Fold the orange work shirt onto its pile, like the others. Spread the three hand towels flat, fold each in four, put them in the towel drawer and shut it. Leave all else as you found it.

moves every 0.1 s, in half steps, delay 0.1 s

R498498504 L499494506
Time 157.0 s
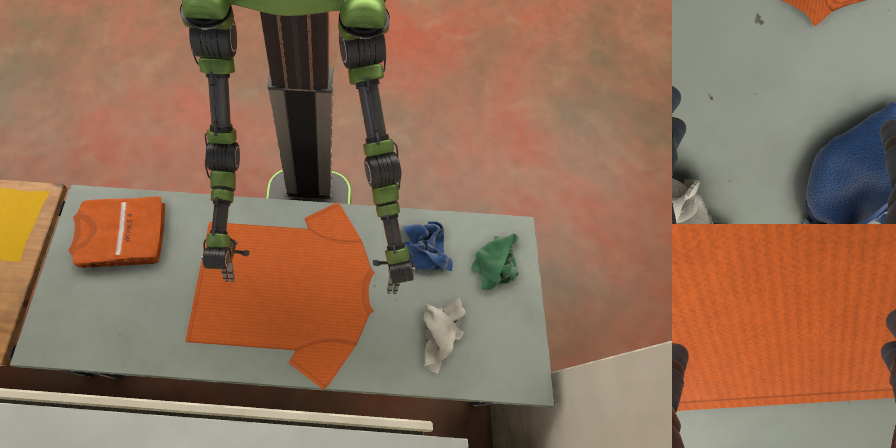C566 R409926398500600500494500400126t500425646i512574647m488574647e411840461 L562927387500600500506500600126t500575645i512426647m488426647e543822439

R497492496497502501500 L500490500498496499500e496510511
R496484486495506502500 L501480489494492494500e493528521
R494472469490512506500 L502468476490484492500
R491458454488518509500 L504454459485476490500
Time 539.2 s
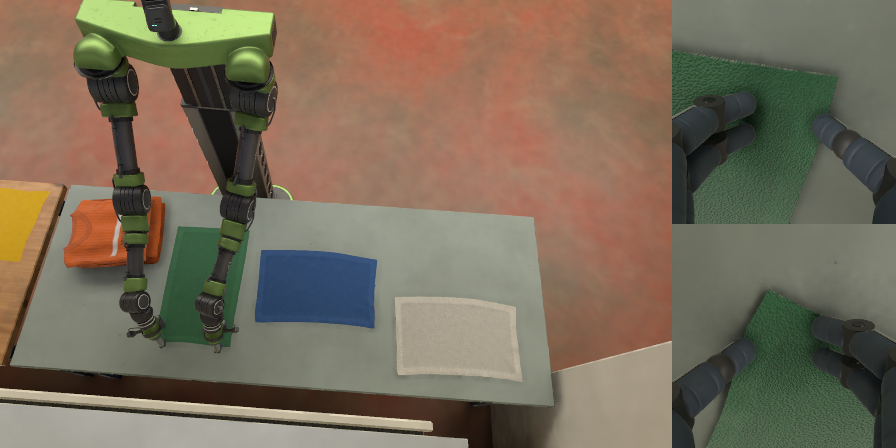C566 R345947332499600500459500591037t500472645i512527647m488526647e335856427 L401947328500600500501500400038t500528646i512473646m488473646e424860424

Rt500516496i500488497m500488497 L502504505t500486496i500510498m500510498
R498504508t500524491i500481494m500481494 L501504507t500479492i500517495m500517495
R500502509t500523490i500481494m500481494 L501502507t500477490i500520494m500520494
R500500509t500516493i500485495m500485495 Lt500482493i500517495m500517495
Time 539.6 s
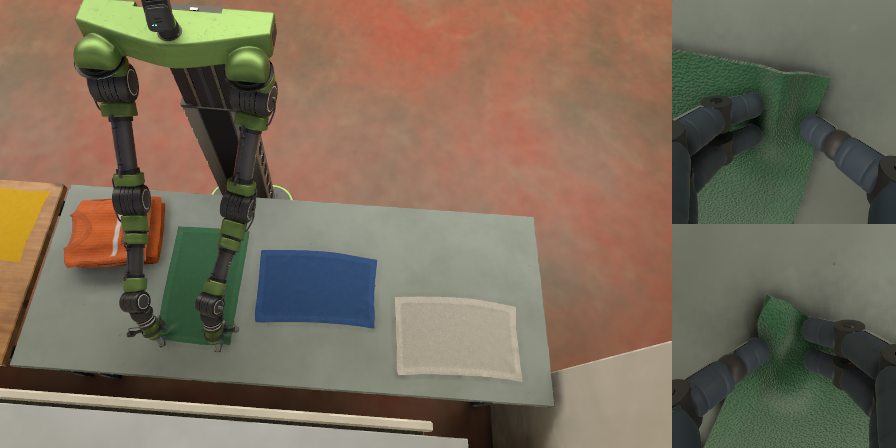C566 R345948332499600500459500591008t500489640i512514643m488514643e335856428 L401947329500600500501500400011t500512641i512484644m488484644e424860424

R500500509t500508498i500491499m500492499 L502500505i500511497m500512497
R498500508t500506499i500493499 L501500507t500492498i500509498m500508498
R498502508t500509497i500491498m500493498 L500502509m500509498
R498504508t500509497m500493498 L500504509t500492498
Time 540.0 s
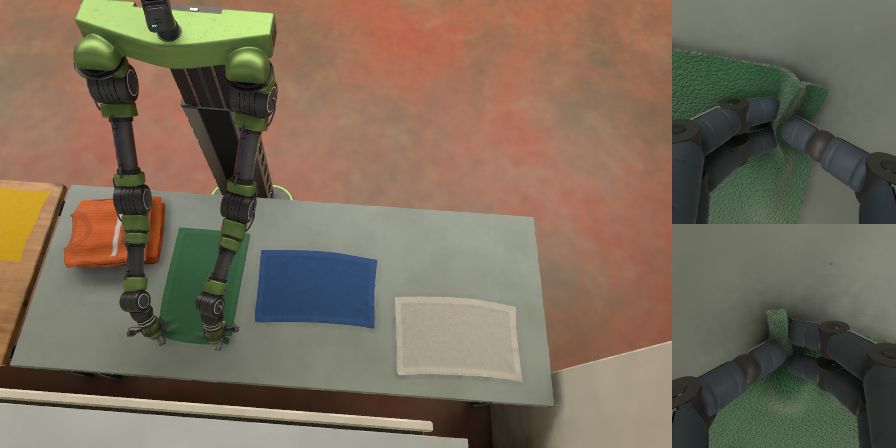C566 R345948333500600500459500591000t500492640i512510643m488508643e335857429 L401948329500600500500500400000t500507639i512490643m488490643e424861425

R497504510t500511495i500489496m500491497 L501504507t500489496i500511496m500511496
R499504511t500514494i500487495m500489496 L501504510t500487494i500513495m500512495
R498506512t500515493 L501506510t500486493m500513494
Ri500486494m500489495 L501506510i500514494
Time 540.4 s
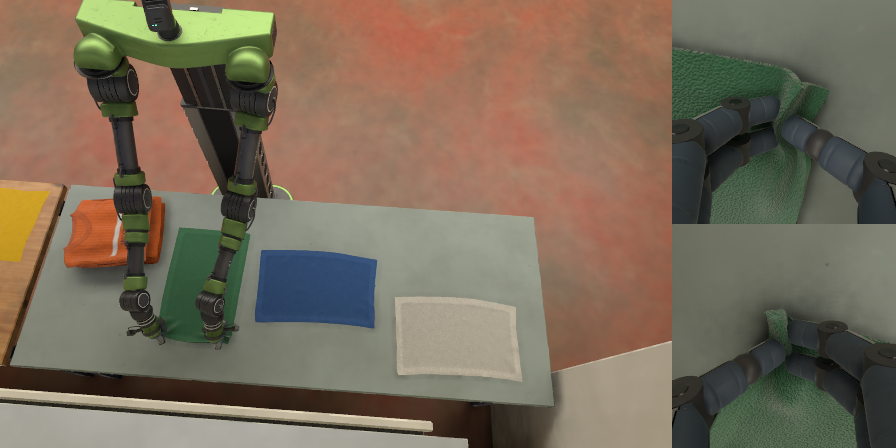C566 R345948333500600500459500591000t500492641i512510644m488507643e335858430 L401948330500600500501500400000t500507640i512490644m488490644e424862426

Rm500488495 Lt500485493m500514494
R498506508
hold
Rt500516492
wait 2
R500494513 L504494509
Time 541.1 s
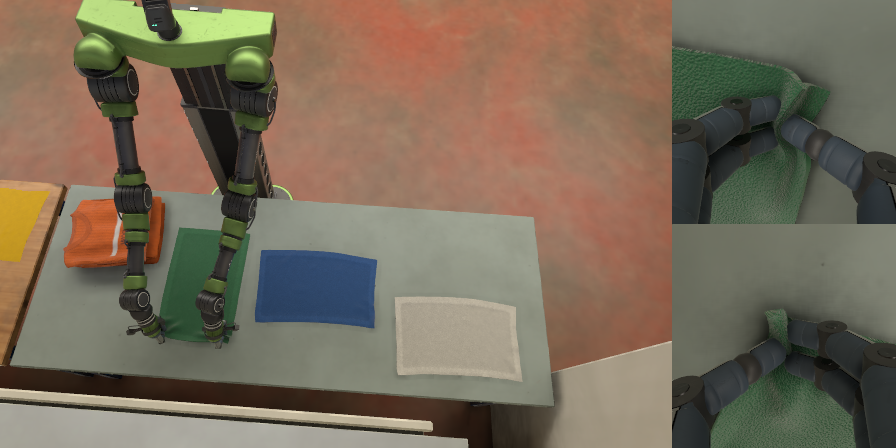C566 R344948334500600500459500591000t500493641i512510644m488507643e335859430 L401948330500600499500499400000t500507641i512491644m488490644e424862426

R500482521500498500500 L505482512501500498500
R502464530i500485494 L506464519
R502448538 L506446526498500499500i500515494
R503440545496500500500m500487494 L508438536496500500500t500485492m500515493
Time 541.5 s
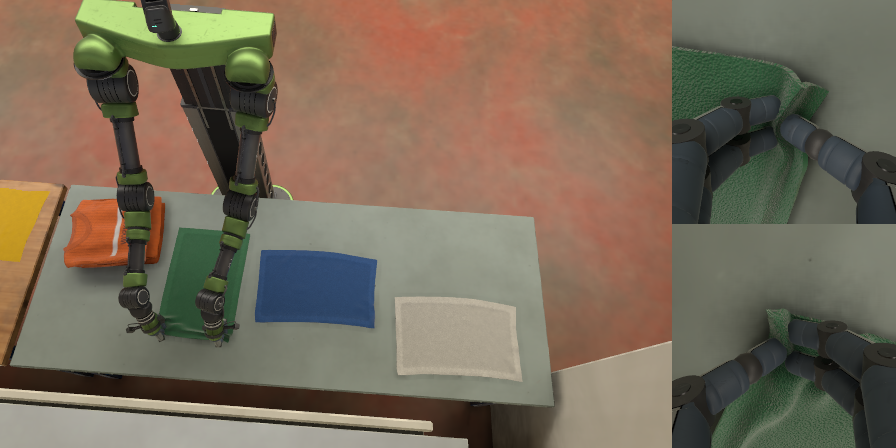C566 R345944337500600500458500591000t500493641i512510644m488507644e335867439 L402944332500600500500500400000t500506641i512490644m488490644e426867432

R504440548493500501500t500516492 L507438542493500501500
R505442549490500501500i500485493 L505442546491500500500
R505444549490500501500 L504446548490500501500t500484492
R504446550490500501500t500517491i500484493 L505448549488500500500
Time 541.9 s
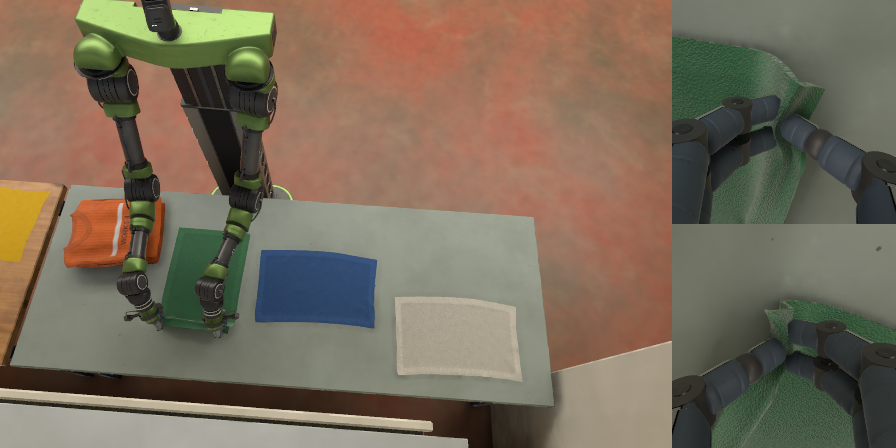C566 R345933345500600495458504591000t500493641i512510644m488507644e335875452 L403933339500600495500495400000t500507641i512491645m488490644e429875444

R503448552488500500500m500487494 L506448551488500500500
R504450555488500500500 L507450554488500500500i500515493m500516493
R504452555488500500500 L507452554488500500500
R505460546490500501500 L505460546490500501500
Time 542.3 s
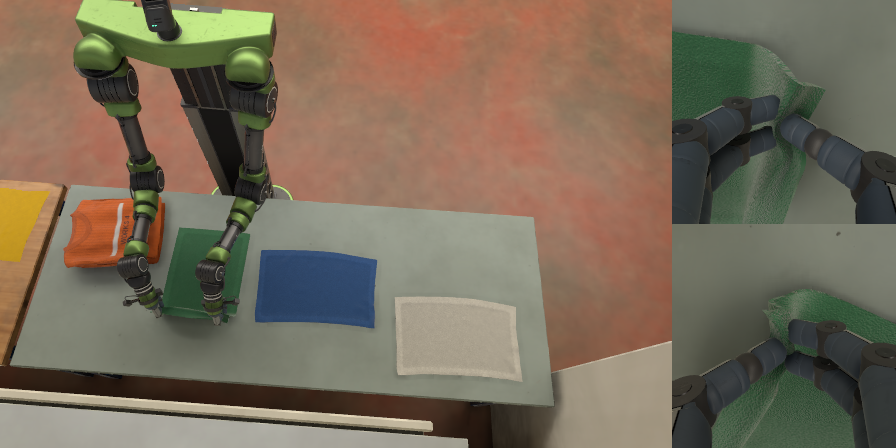C566 R346924354499599488458511590000t500493642i512509645m488507644e335881464 L404924348499599488500488401000t500507641i512490645m488490645e432881455

R503470536492500502500 L503468536493500501500
R503482520 L502482522
R500492509
hold
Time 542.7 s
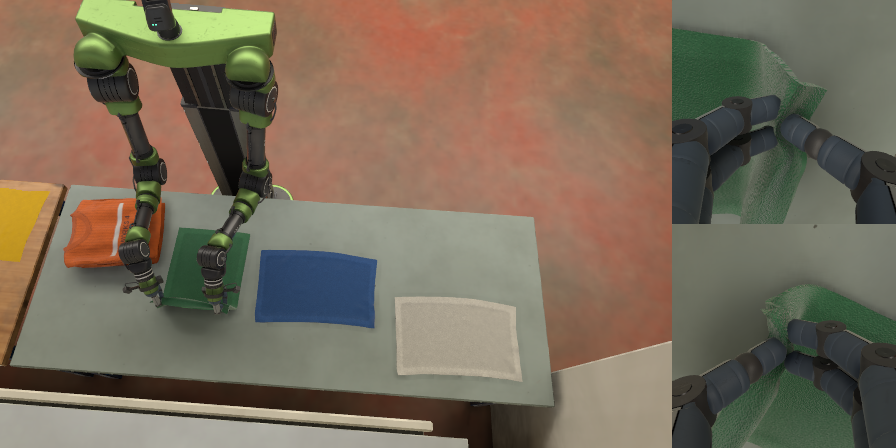C566 R347919359498599483458515590000t500493642i512509645m488507644e335883469 L404919354499599483500483401000t500507641i512491645m488490645e433883460

hold
hold
B499500500
B493500500
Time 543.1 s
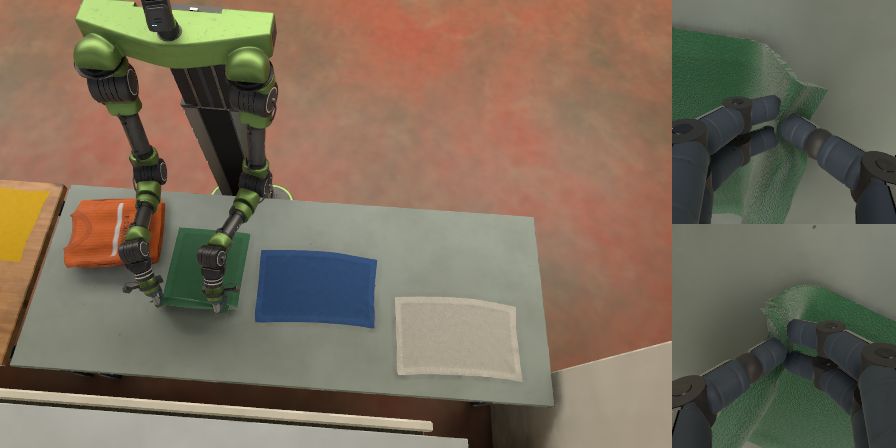C566 R347919359498599483458514590000t500493642i512509645m488507644e335883470 L404919353499599484500484401000t500507641i512491645m488490645e433883461

B481500500
B467500500
B455500500
B447500500
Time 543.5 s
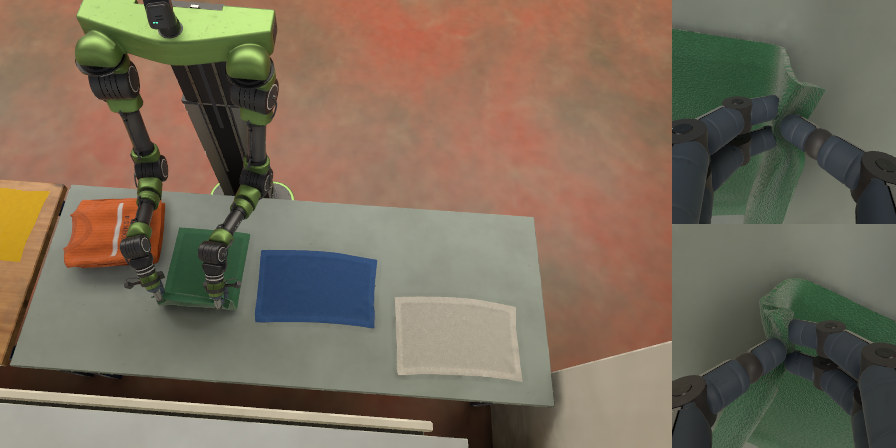C566 R347920368498599484458514590000t500493642i512509645m488507644e336883483 L405920363499599484500484401000t500507641i512491645m488490645e434883474

B441500500
B439500500
B440500500
B445500500
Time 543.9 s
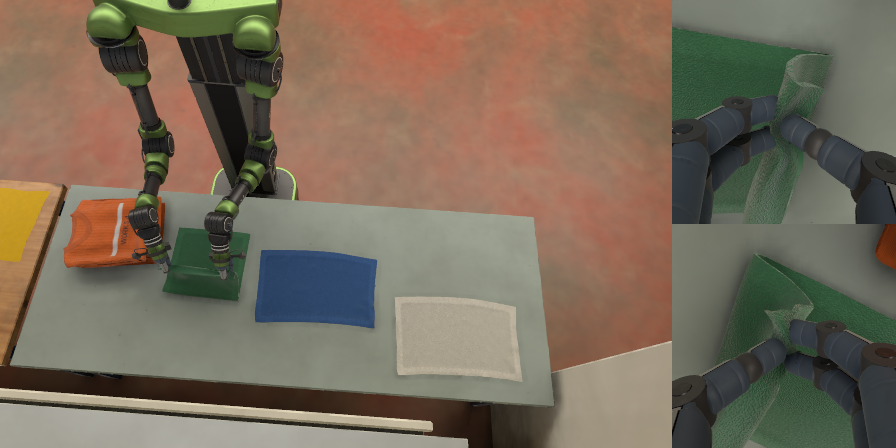C566 R350919396498599483458515590000t500493642i512509645m488507644e338883509 L408919390499599483500483401000t500507641i512491645m488490645e437883500

B452500500
B462500500
B474500500
B488500500
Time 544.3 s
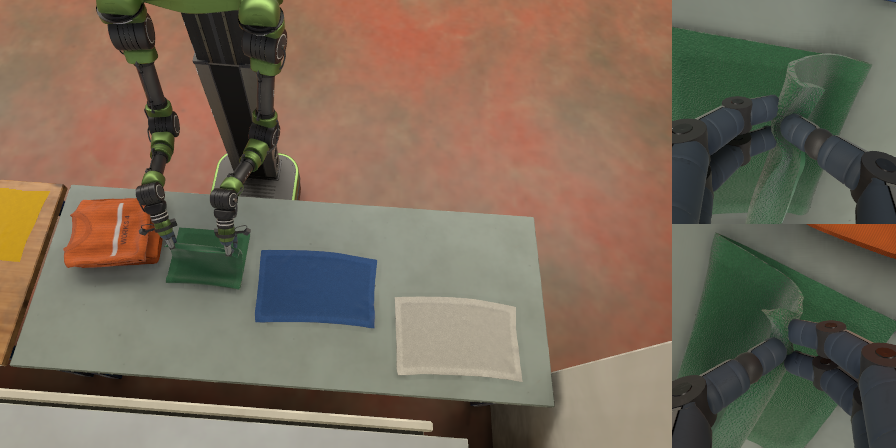C566 R352919416498599483458515590000t500493642i512510645m488507644e340883526 L409919410499599483500483401000t500507641i512491645m488490645e438882517

hold
hold
hold
hold
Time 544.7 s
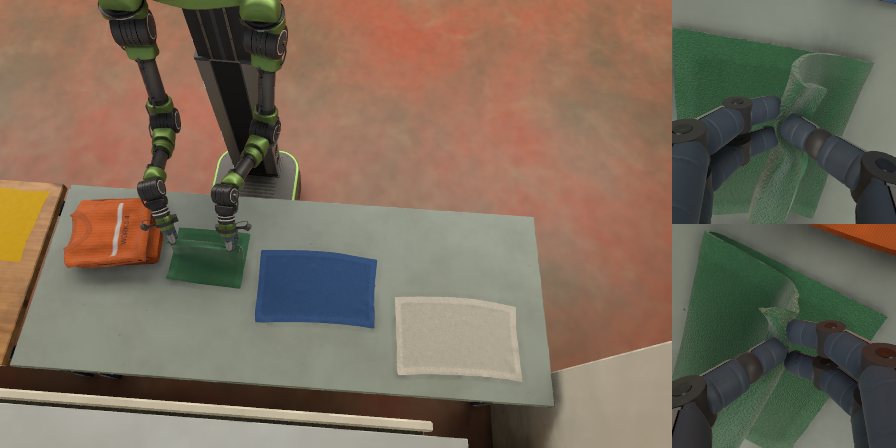C566 R352920416498599483458514590000t500493642i512510645m488507644e340883526 L409920410499599484500484401000t500507641i512491645m488490645e438882517

hold
hold
hold
hold
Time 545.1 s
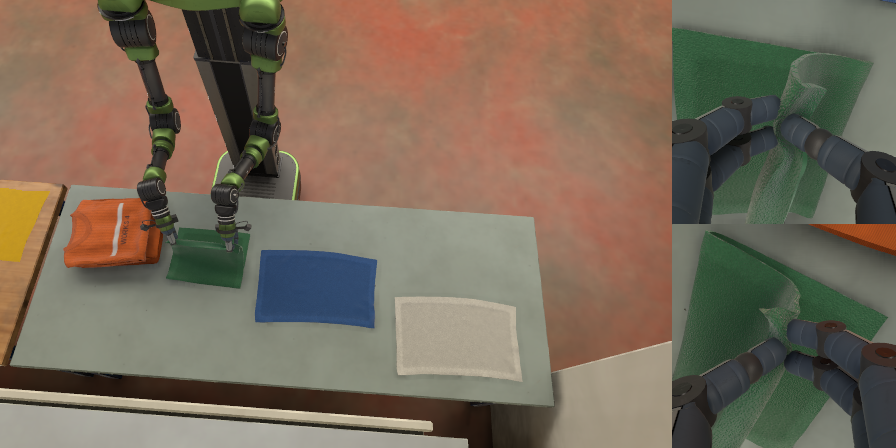C566 R352919417498599483458515590000t500493642i512510645m488507644e340883527 L409919411499599483500483401000t500507641i512491645m488490645e438883518

hold
hold
hold
R500504509495500502500 L500504509495500502500
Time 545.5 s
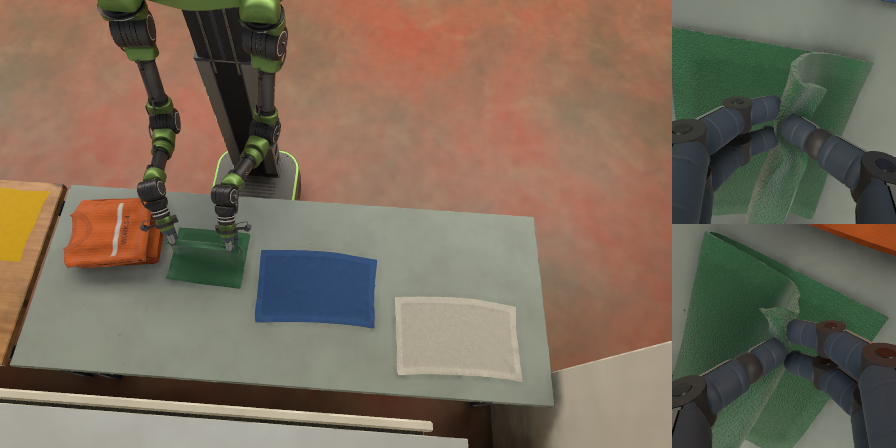C566 R352919416498599483458514590000t500493642i512510645m488507644e340883527 L409919411499599484500484401000t500507641i512491645m488490645e438883518

R500512513488500500500 L500512513488500500500
R499524522481500501500 L499524522481500501500
R498532529476500503500 L500530530476500503500
R498536533471500503500 L501536532470500504500
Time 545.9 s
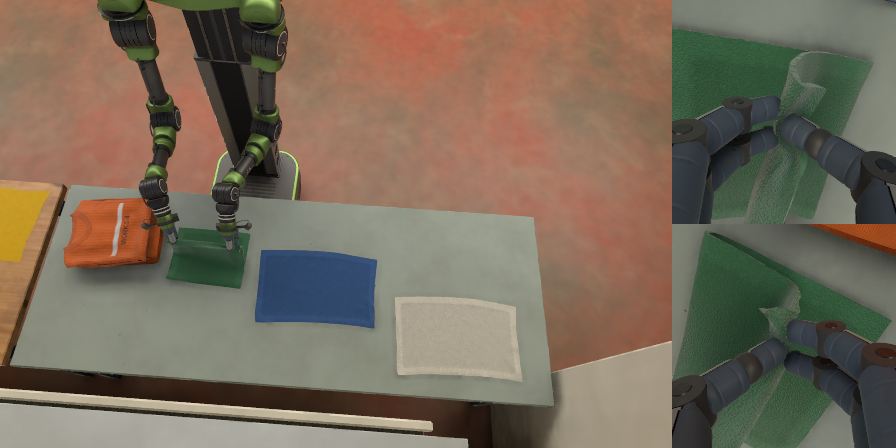C566 R352922418498597476458521588000t500493642i512509645m488507644e339885535 L409922413498597476501476403000t500507641i512491645m488490645e440885525

R500538534471500503500m500487494 L500538534470500504500
R500540534470500502500 L500540534470500504500
R501542535470500502500 L502542533469500503500i500515493
R501546535470500502500i500484493 L502546533469500503500
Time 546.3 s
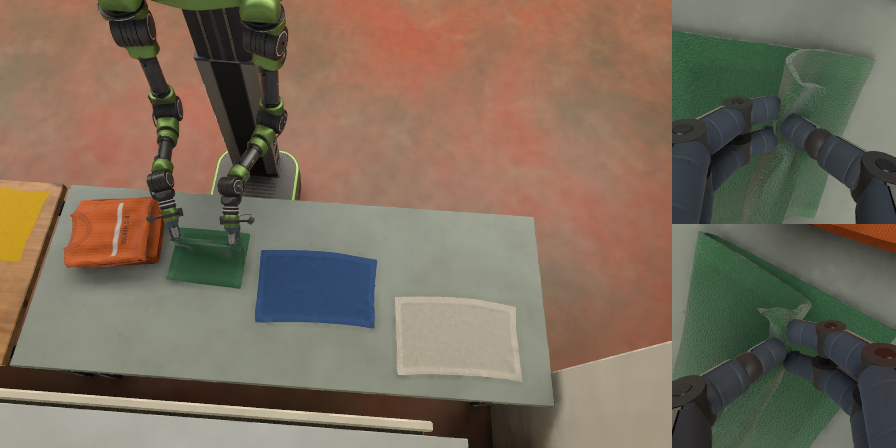C566 R352929424496591459458536583000t500493642i512509645m488506644e338887549 L409929418496591459502459409000t500507642i512491645m488491645e445887538

R502546533471500503500 L502548533471500503500t500483491
R503540529476500503500 L503542529476500503500
R501532523480502503500 L501532523481500501500i500515493
R500518516 L501518514488500500500
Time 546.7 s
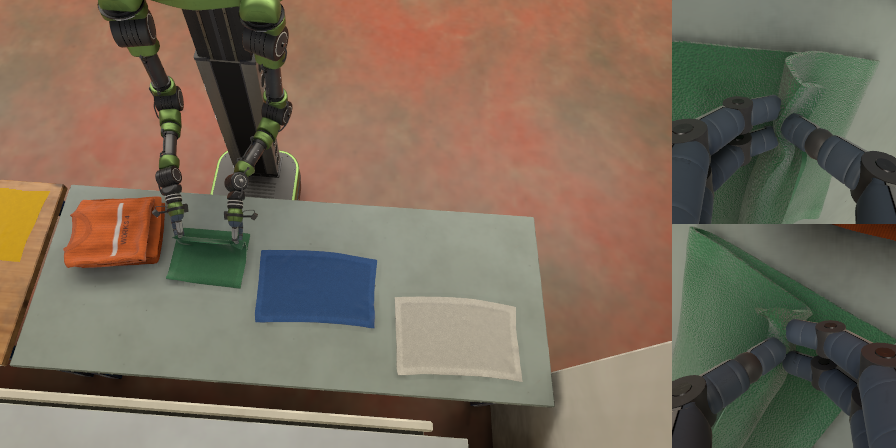C566 R352937429495583444457549576000t500492642i512509645m488506644e337887559 L410937423495583444502444417000t500507642i512491645m488491645e449887546

R501508507
hold
hold
hold
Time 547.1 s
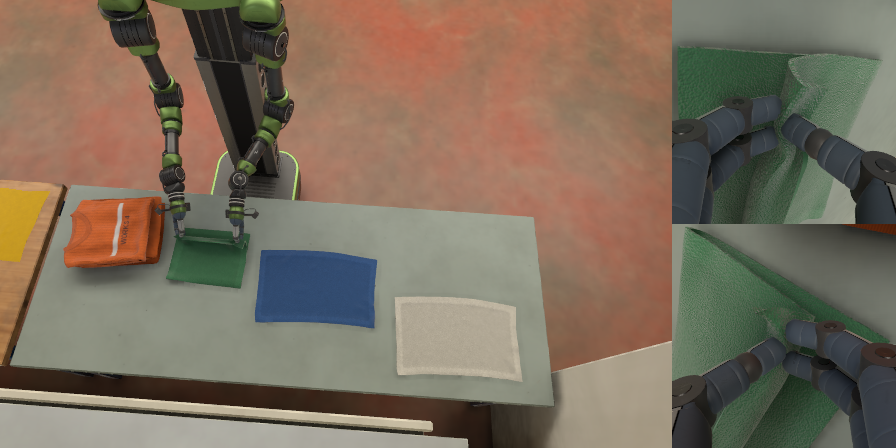C566 R352939430494581442457551575000t500492642i512509645m488506644e337887560 L410939424495581442502442419000t500507642i512491645m488491645e449887547

R499496502 L501494503
R499492502t500512495i500490496m500493497 L501492503t500490495i500510496m500510496
R499488502t500494501i500505500m500509501 L499488502t500507501i500494500m500494500
R501486503t500490503i500507502m500511502 L499486502t500511504i500492502m500493502
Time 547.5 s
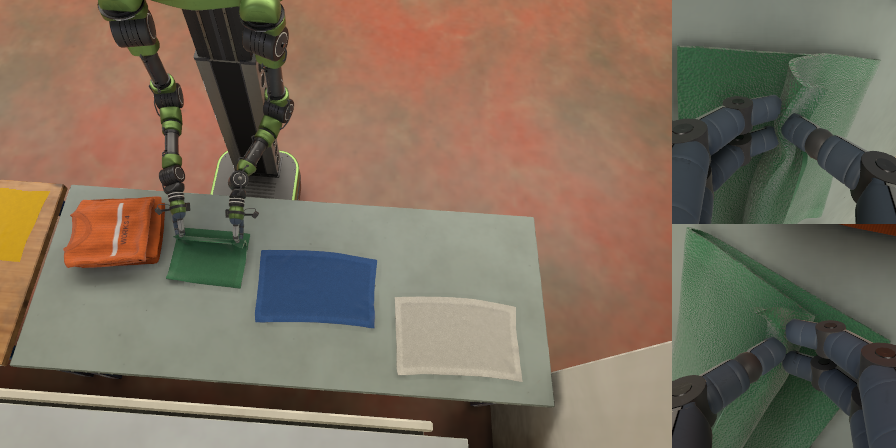C566 R352938430494581442457551575000t500493642i512509645m488505644e337887560 L410938424495581442502442419000t500508642i512491645m488490645e449887547

R501484503t500479504i500517502m500523503 L500484500t500521504i500482502m500483502
R500484504t500488503i500509502m500509502 L501482503t500512503i500491502m500491502
R501480510t500488501i500512501m500512501 L501480510t500513501i500488501m500488501
R500478516t500486500i500515500m500514500 L502478517t500515500i500485500m500485500
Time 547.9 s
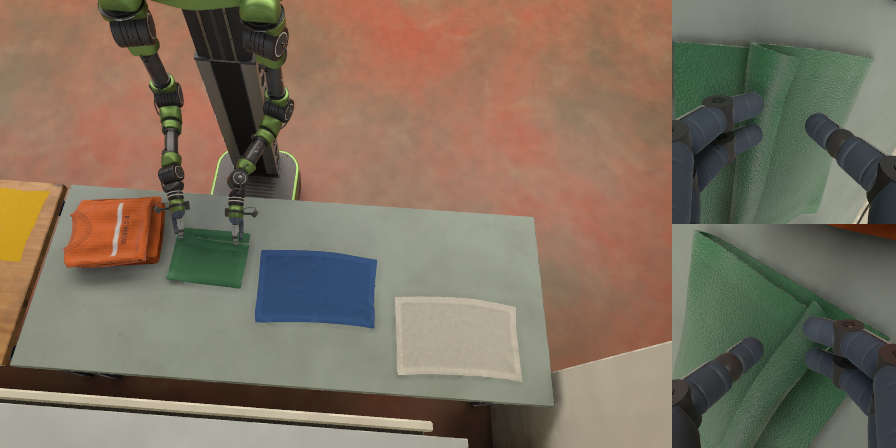C566 R352935430494581442457551575028t500476646i512522647m488521646e337887561 L410935424495581442502442419030t500524646i512477647m488477647e450887548

R502476522t500480500i500521500m500522500 L502476522t500520500i500480500m500480500
R504476523 L503478524
R503482520m500511500 L502482522
R501486514 L501486514
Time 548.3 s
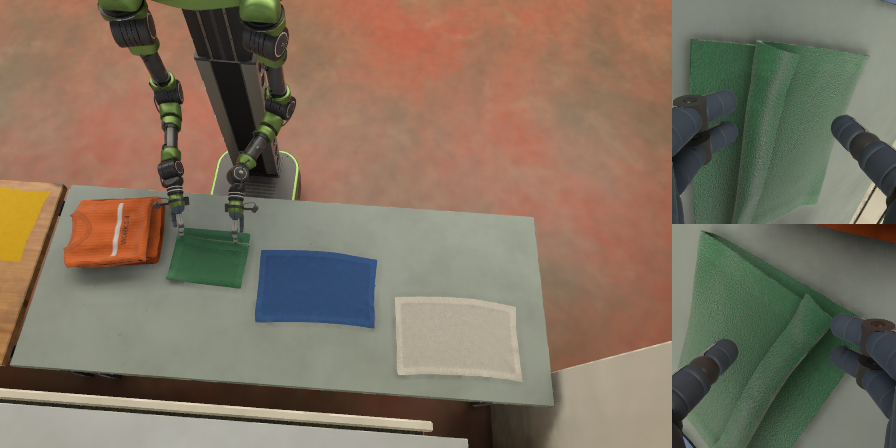C566 R352931434494581442457551575067t500458646i512541647m488541647e336886565 L410931428495581441502441419067t500543646i512459647m488459647e451887552

R500492509 L501494510i500498500
hold
hold
hold
R501502498505500498500 L498500495506500501500
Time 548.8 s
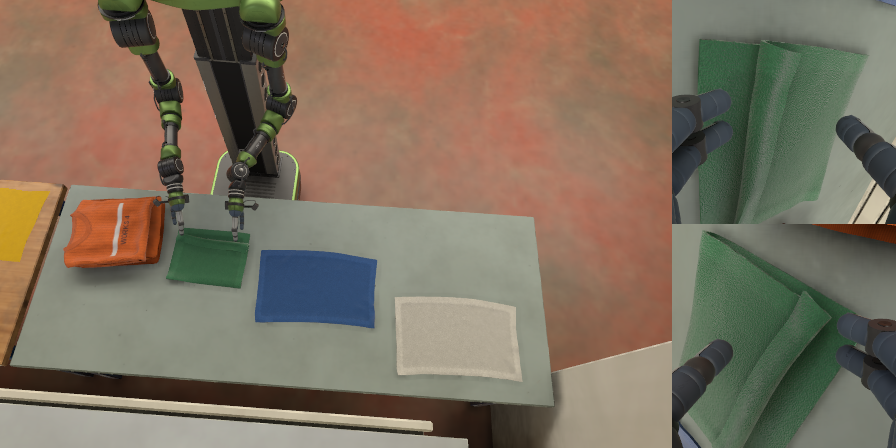C566 R352930435494581442457551575069t500456646i512543647m488543647e336886566 L410930429495581442502442419070t500544646i512457647m488458647e452887553

R501506494513502498500t500499500i500501500m500501500 L497504489513500500500t500501500i500499500m500499500
R498510487523504496500 L493510480522500498500
R498514483530504496500t500498500i500502500m500502500 L491514475530500496500i500498500m500498500
R497514480535504494500i500501500 L489514471534500496500
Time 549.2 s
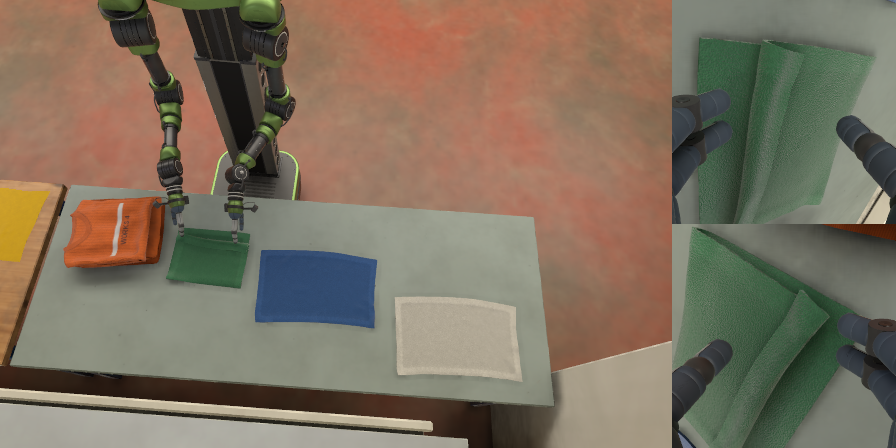C566 R352932433495586449459544580070t500456646i512543647m488543647e337887560 L409932427495586449502449414071t500545646i512457647m488457647e449887546

R498514478535506494500i500501500 L489516471536502497500t500501500m500498500
R495514479537506495500t500499500i500501500 L488516473536502497500
R497514480537506495500t500499500m500501500 L489516474536500497500t500502500i500499500
R497516480537506495500 L489514474536500497500t500501500m500499500
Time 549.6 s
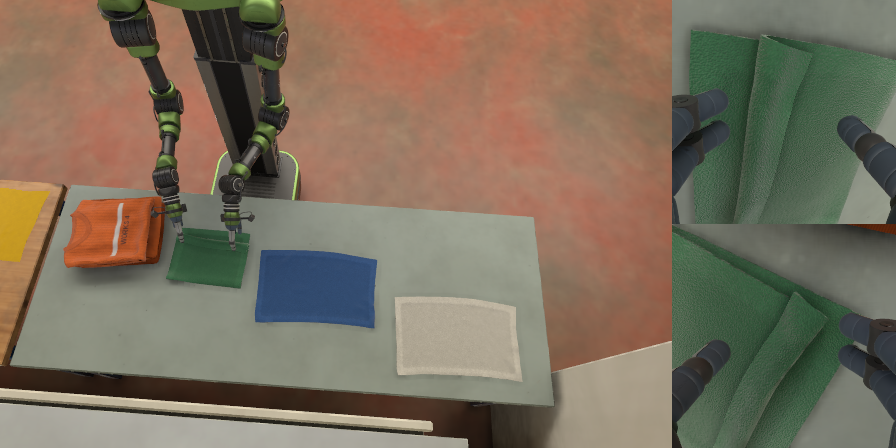C566 R352935430496595470463527589073t500455646i512544647m488544647e339887547 L407935422497595469501469405073t500545646i512456647m488456647e443886533

R498518483535506494500i500501500 L489516474536500497500
R498526487535504494500 L492524477538500498500
R498532495534502496500 L494532485536500497500
R499532502529500497500 L497532494531500497500
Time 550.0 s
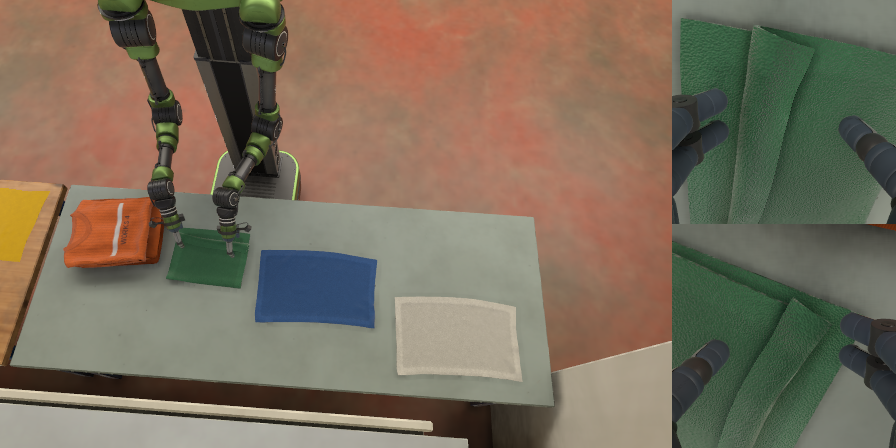C566 R351940427499600492467508594074t500454646i512545647m488545647e339885533 L406940418499600492501492400074t500546646i512455647m488455647e438883519

R502528505523500499500 L500526500523500496500
R501516507514500499500 L501516503513500498500
L501506503
hold
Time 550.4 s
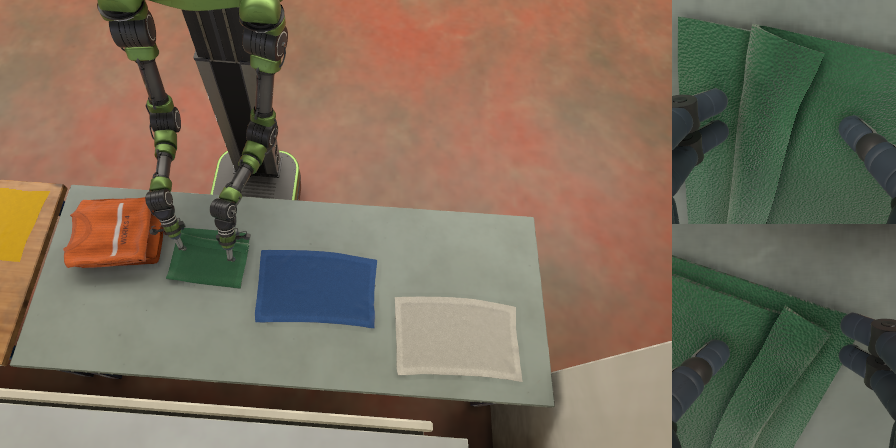C566 R351944428500600505467495594074t500454646i512545647m488545647e340883528 L405944417501600505501505400074t500546646i512455647m488455647e436881513

hold
hold
hold
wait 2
L500500500
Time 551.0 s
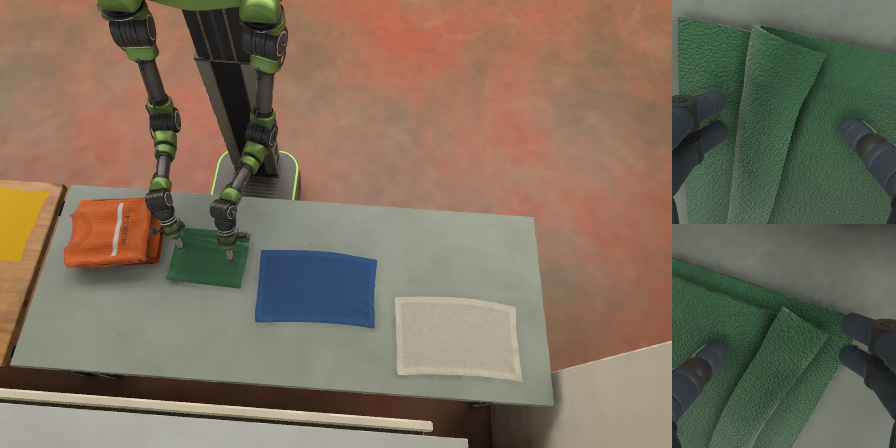C566 R351944428501600505467495594074t500454646i512545647m488545647e340883528 L405944417501600505501505400074t500546646i512455647m488455647e436881513

hold
hold
hold
R502498508 L501498510
R503498515 L501498519
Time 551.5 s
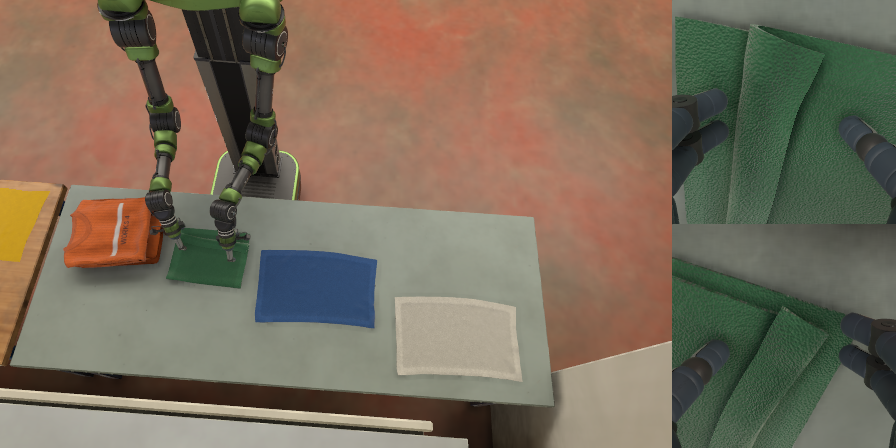C566 R351944428501600505467495594074t500454646i512545647m488545647e340883528 L405944417501600505501505400074t500546646i512455647m488455647e436881513

R503498527 L503498531
R503498536 L504498539
R503500540 L506498544
R503500540 L506498544
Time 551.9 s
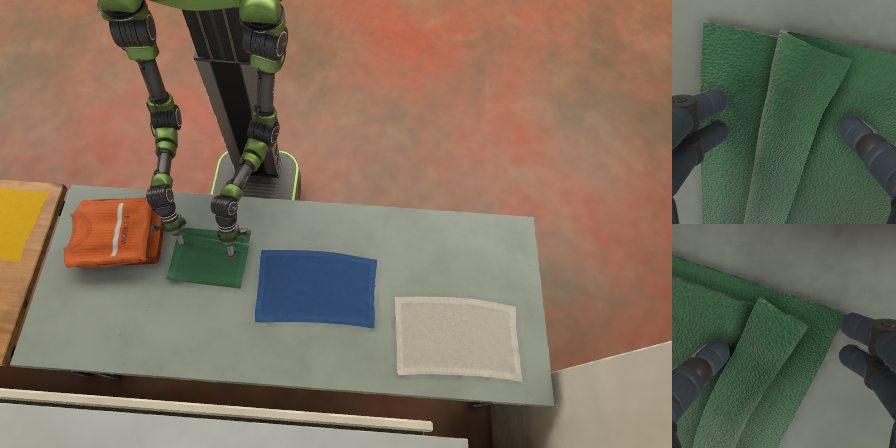C566 R352944434501600505467495594074t500454646i512545647m488545647e339885534 L406944423501600505500505400074t500546646i512455647m488455647e437883519

R503500540 L506500544
R503498540 L503500545
R503500540 L503500545
R505498537 L503498545
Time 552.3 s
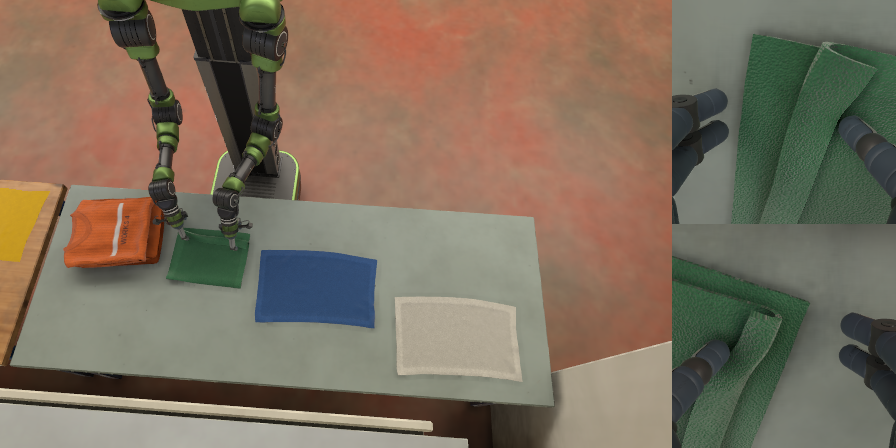C566 R352944441500600505467495594074t500454646i512545647m488545647e339886541 L407944431501600505500505400074t500546646i512455647m488455647e440885526

R505498537 L505498546
R504498534 L506498544
R504498534 L506498544
R504498534 L506498544
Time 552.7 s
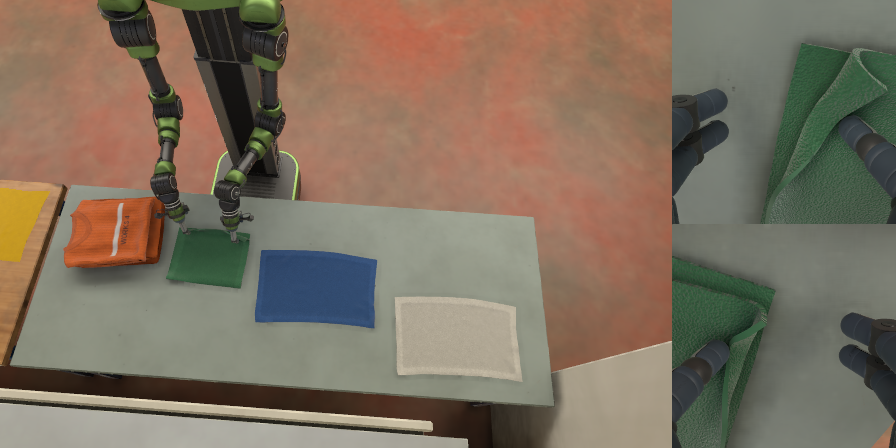C566 R353944447501600505467495594074t500454646i512545647m488545647e339887546 L408944439501600505501505400074t500546646i512455647m488455647e442886533

R504494534 L504494543
R502488533 L505490541
R503480529 L503480536
R502472526 L503472529
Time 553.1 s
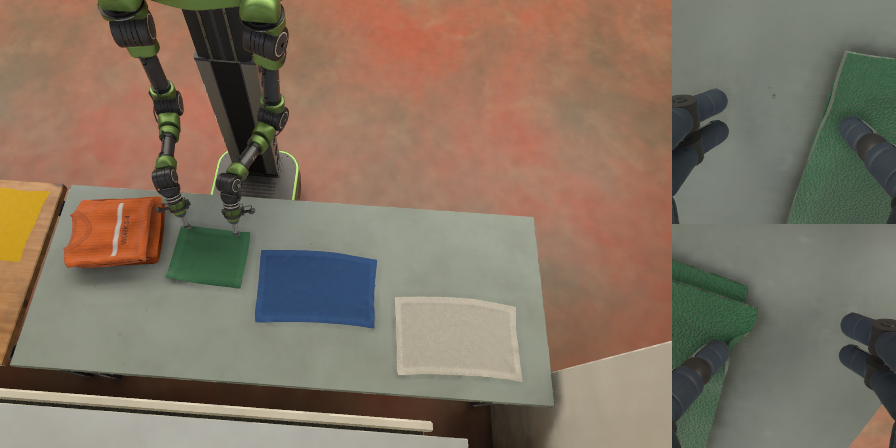C566 R354942452501600505467495594074t500454646i512545647m488545647e338887552 L408942446501600505501505400074t500546646i512455647m488455647e445887539

R501472519 L501472523
R501476514 L502476517
L501484510
hold
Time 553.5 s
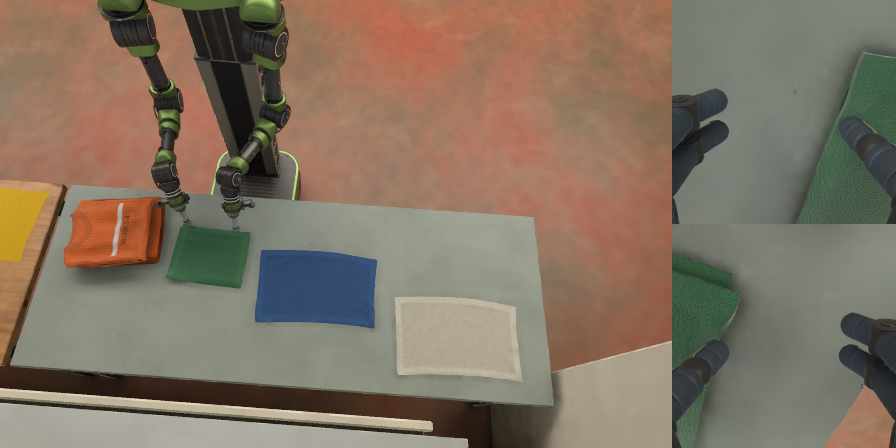C566 R354938455501600505467495594074t500454646i512545647m488545647e338887554 L409938449501600505501505400074t500546646i512455647m488455647e446887541

R501498503
hold
hold
R494484503497500501500t500502500i500498500m500498500 L497494501497494501500
R487470507495500502500t500507500i500495500m500495500 L494488499495486502500
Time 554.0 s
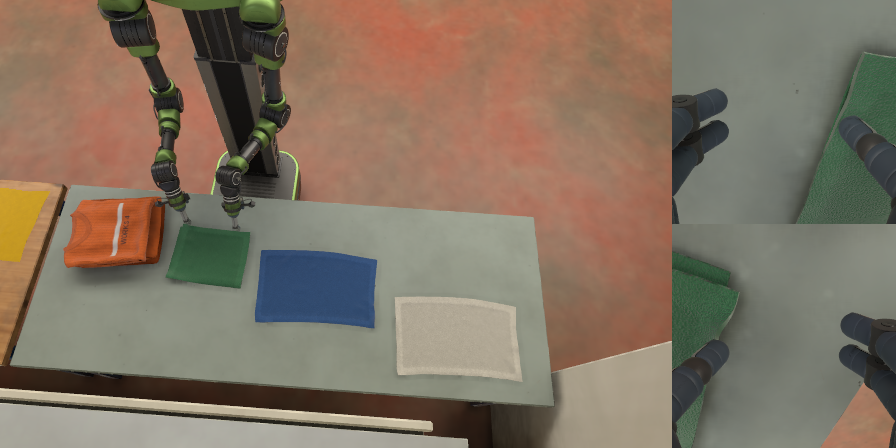C566 R354938455500600505467495594074t500454646i512545647m488545647e338887555 L408938449501600505501505400074t500546646i512455647m488455647e446887541

R478450511490498501500t500502500i500498500m500498500 L490480497492476502500t500495500i500504500m500504500
R472436514488498500500t500511499i500492500m500491500 L486472497489468503500t500497500i500503500m500503500
R467426514486498501500t500503500i500497500m500497500 L484468496486464504500t500494500i500504500m500504500
R466424516486498501500t500506499i500495499m500495499 L482468495485464503500t500486498i500511499m500511499
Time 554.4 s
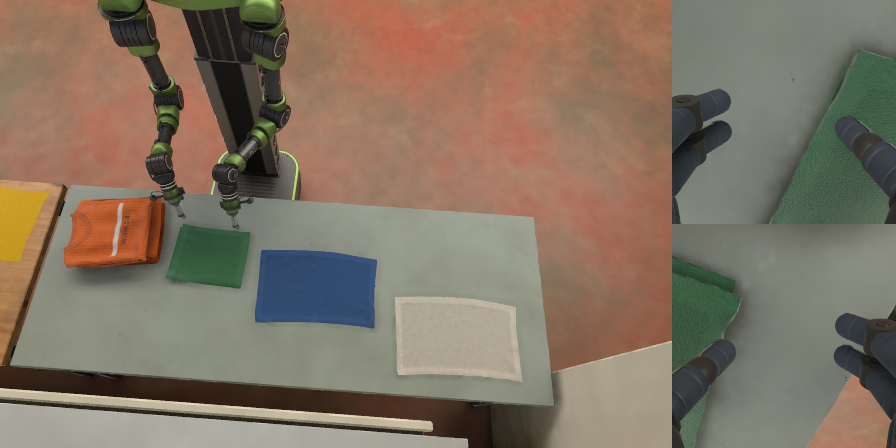C566 R349927457500600498466502594059t500462645i512539647m488538647e338887559 L406934448498600498519499402068t500543646i512458647m488458647e446887541

R466424513486498501500t500514497i500488498m500489498 L483468493486464501500t500497500i500503500m500503500
R465426515487498502500t500504500i500495500m500495500 L483470493487462502500t500490498i500509499m500509499
R463430514487498502500t500503500 L481472494487462502500t500504500i500499500m500499500
R459436516487498502500t500496502i500500501 L476478494487462502500t500503500
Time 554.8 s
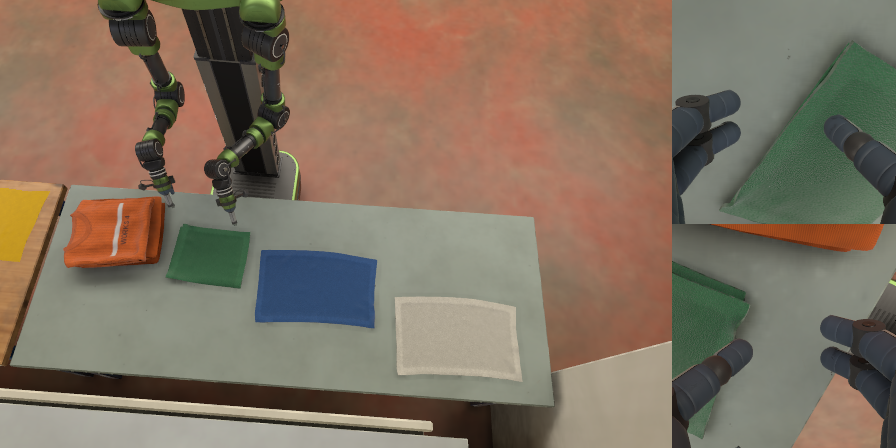C566 R343914459499599489465510593047t500469645i512533646m488532646e338887563 L403928446498599489541491409051t500534644i512465646m488465646e444887539

R454448518490496501500 L471486495489462503500
R448456520493496501500t500500501i500499500 L466494495494462503500t500501500i500499500m500499500
R442466518495498502500t500501500m500499500 L462500495495462504500t500500501
R440470518495498502500t500501500m500499500 L459504496496460503500
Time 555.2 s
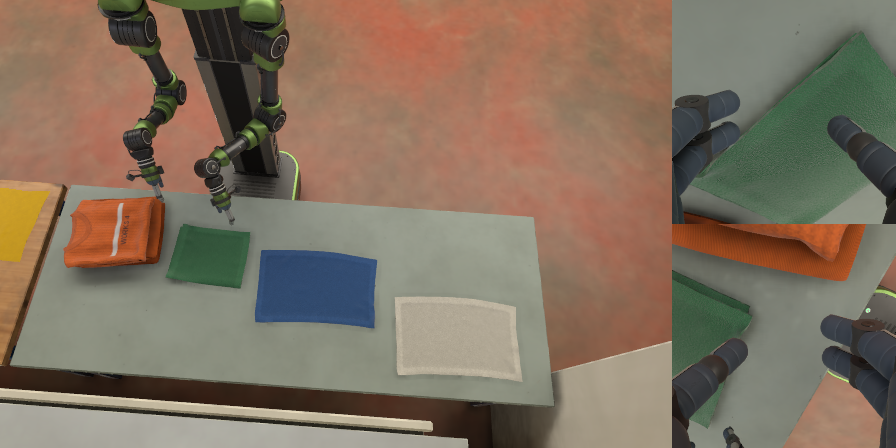C566 R334906462499599484463515592048t500467646i512532646m488533647e340886566 L397927445499599484561488422058t500538645i512463646m488463646e440886534

R439474517i500499500m500498500 L457506495496460503500t500496500i500503500m500503500
R439474519495498502500t500501500i500499500m500499500 L456506497495460504500t500498500i500502500m500502500
R439474519t500504499i500497500m500497500 L456506497495462504500t500495499i500503500m500503500
R439474519495498502500t500501500i500498500m500498500 L459506496495462504500t500499500i500501500m500501500
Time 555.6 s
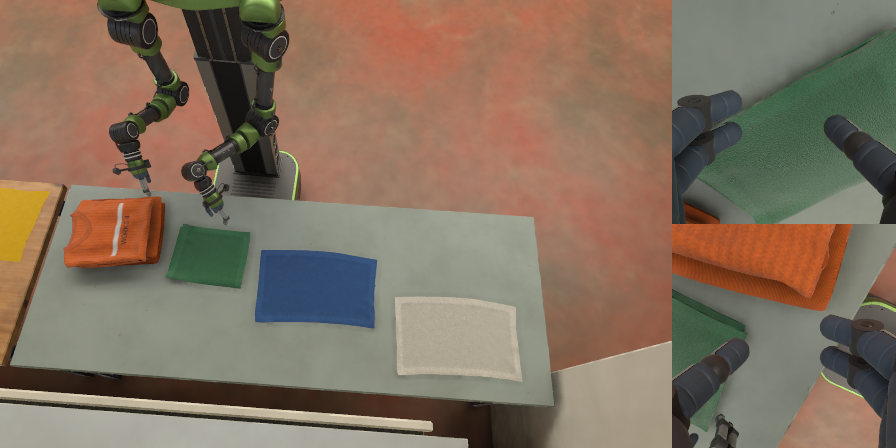C566 R322901465498598481462517591046t500469646i512531647m488531647e342886565 L389928444502598481579487440053t500535645i512465646m488465646e433884528

R438474518495498502500t500504499i500497499m500497499 L457506495496462503500t500501500
R438474518495498502500t500499500i500499500m500499500 L457506495496460503500t500501500m500501500
R438472518496498503500t500500501m500499500 L457506495496460503500
R439472519496498503500t500500501 L457506495495460504500
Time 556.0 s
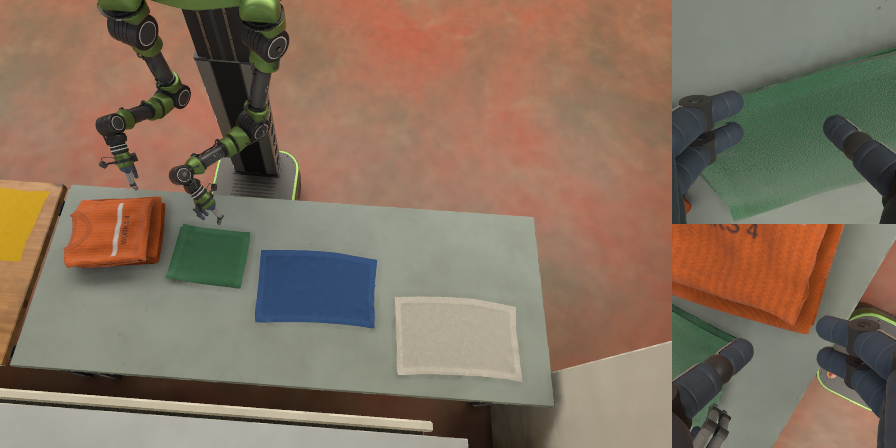C566 R311897468498597478460520590042t500470645i512529646m488529646e342887562 L381930443505598480591487461053t500535645i512465646m488466646e424881521

R439474519496498503500t500504500i500498500m500498500 L457506495495462504500t500496500i500503500m500503500
R442474518495498502500t500501499i500500501m500501500 L458506498495462504500t500500501i500500501m500500501
R450478516i500499500m500499500 L465504497498468504500t500496500i500503500m500503500
R463482514497498501500t500499500 L474502497498476504500t500501500i500501500m500499500
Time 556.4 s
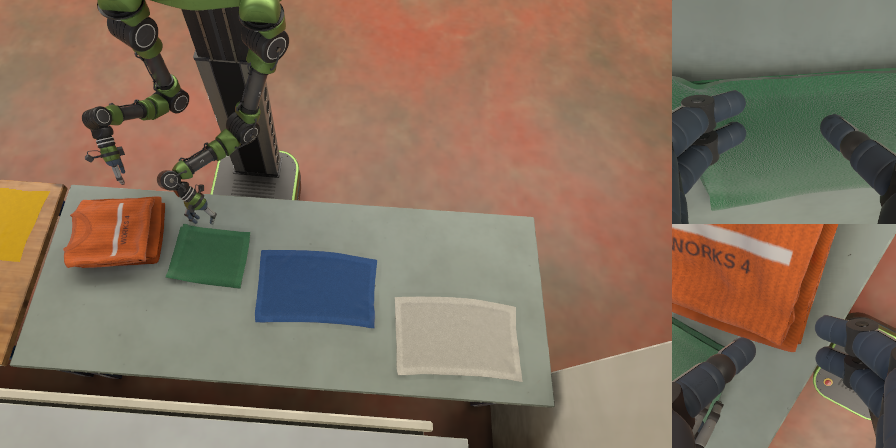C566 R300892470498597475459522589040t500472645i512529647m488529646e341887558 L374931442508597478598489484050t500534646i512466647m488467647e416876515

R479490509 L487500500499486502500i500501500m500500499
Lm500499500
hold
hold
